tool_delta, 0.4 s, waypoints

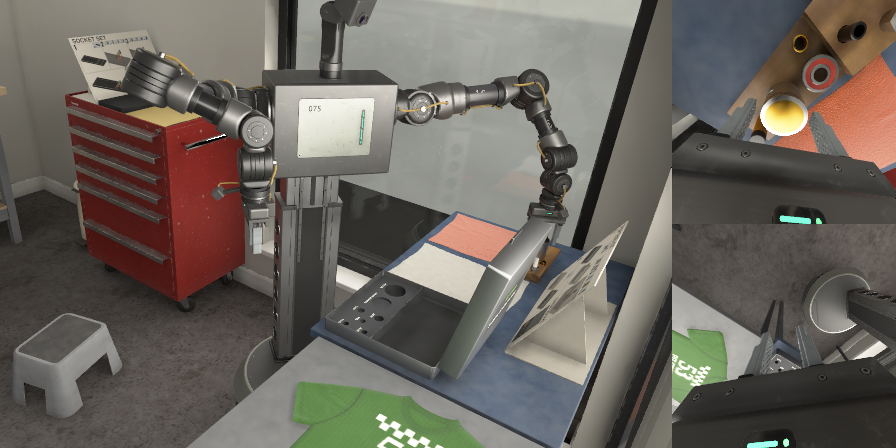R -150 683 1205, 0 100 0, -29 0 96, 34. L 728 854 1647, 0 100 0, -100 0 8, 75. Base. Camera 916, 3 45 89, 100 -7 0

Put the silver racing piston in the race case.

R500500500 L500500508500500500500 B500500500
